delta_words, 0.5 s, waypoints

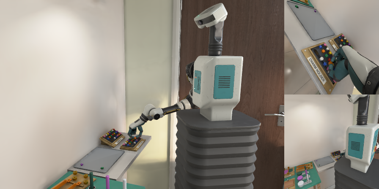R -52 582 1408, -4 100 -1, -99 -4 -14, 2, tips 18 33 107, 18 57 108, 6 43 70, -10 41 62, -21 40 56. Base. Camera 1445, 0 19 98, 100 0 0

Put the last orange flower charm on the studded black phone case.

R right 22 down 7 away 30 cw 1 close 2t500502499i500498499m500500500r500499501l500500500
